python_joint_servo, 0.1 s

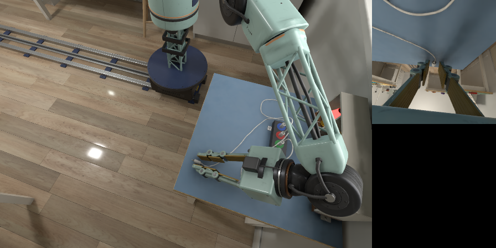R joints 53 92 19 -37 105 -46, 429 -862 28, -77 7 -63, -9 -100 0, 30. Torso joints 159. Base. Camera 430 -1031 629, -15 43 -89, 95 32 0
arm.servo_j([0.929, 1.598, 0.335, -0.645, 1.834, -0.808])
arm.gripper.move(0.030)
torso.move(0.159)
base.move(0.000, 0.000, 0.000)

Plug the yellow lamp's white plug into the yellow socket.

arm.servo_j([0.929, 1.605, 0.320, -0.648, 1.842, -0.814])
